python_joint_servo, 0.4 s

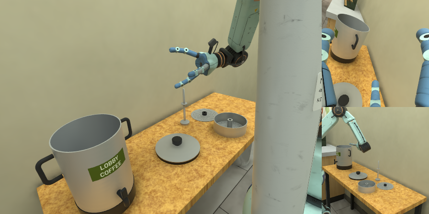R joints 21 30 113 71 99 -60, 409 86 356, -1 100 -7, 100 0 -4, 142, tips 0 -82 147, 71 41 147, -71 41 147. Torso joints 288. Base. Camera -165 372 521, 85 -29 -43, -36 -93 -9
arm.servo_j([0.366, 0.525, 1.971, 1.235, 1.729, -1.050])
arm.gripper.move(0.142)
arm.move_thumb(0.000, -0.082, 0.147)
arm.move_index(0.071, 0.041, 0.147)
arm.move_middle(-0.071, 0.041, 0.147)
torso.move(0.288)
base.move(0.000, 0.000, 0.000)

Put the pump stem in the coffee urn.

arm.servo_j([0.375, 0.527, 1.948, 1.237, 1.697, -1.030])
arm.move_thumb(0.000, -0.078, 0.147)
arm.move_index(0.067, 0.039, 0.147)
arm.move_middle(-0.067, 0.039, 0.147)
